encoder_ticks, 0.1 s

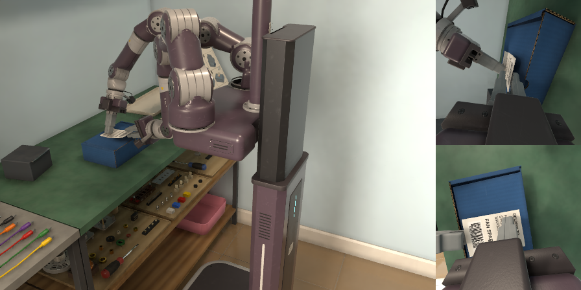R joints -12 64 3 75 -139 -40 68, 539 13 88, -2 43 -90, 100 3 0, 0. L joints -42 28 82 72 33 -73 -85, 444 2 96, 94 -14 -32, -33 -2 -95, 13. Torso joints 765. Base. Camera -491 1090 731, 41 -80 -44, -89 -46 0
1906,2781,2087,2900,463,1592,2827,0,1572,2367,2986,2867,2425,1213,1082,13,765,0,0,2048

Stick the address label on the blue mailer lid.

1905,2771,2092,2912,467,1597,2822,0,1546,2336,3002,2901,2448,1197,1095,13,764,0,0,2048
